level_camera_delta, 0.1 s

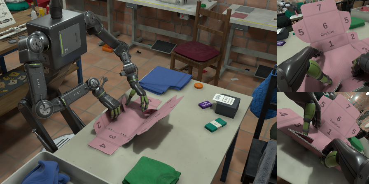R -111 1037 1368, 12 99 2, 89 -10 -44, 0, tips 14 38 123, 19 51 124, 4 50 123, -12 49 121, -28 50 109. L 0 1011 1415, -24 89 -40, -85 0 52, 96, tips 14 9 124, 21 -105 125, 4 -104 126, -13 -103 121, -28 -102 104. Base. Camera 1059, 1 54 84, 100 -2 0

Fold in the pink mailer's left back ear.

R497515499500500502500t504527488i501487494m501495498r500498499l500500500 L513499524494504504495t501497500i500505501m500503500r500503500l500502500 B500500500
